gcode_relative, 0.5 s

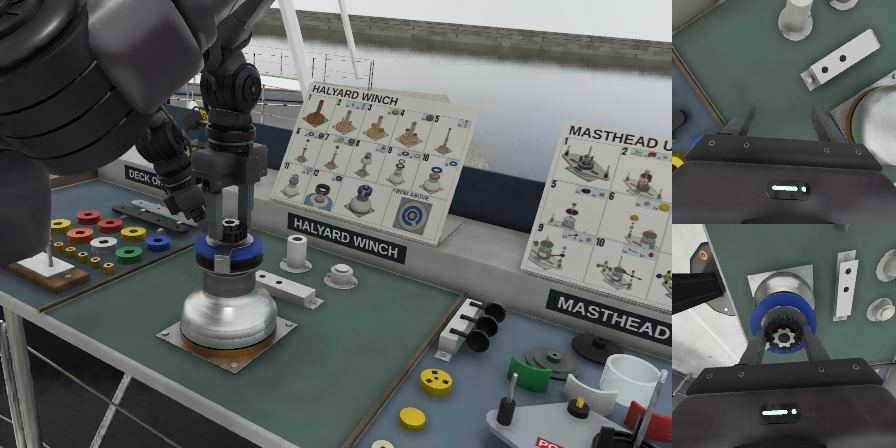R 432 -70 190, 0 0 -100, 100 -6 0, 51. L 570 95 83, 34 -25 -91, -60 -80 -1, 80. Base. Camera -148 -561 501, 82 44 -37, 50 -86 8

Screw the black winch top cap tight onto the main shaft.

T1 G91 G1 X0.2 Y-0.3 Z-0.2 A0.2 B0.0 C-55.6 S40.9
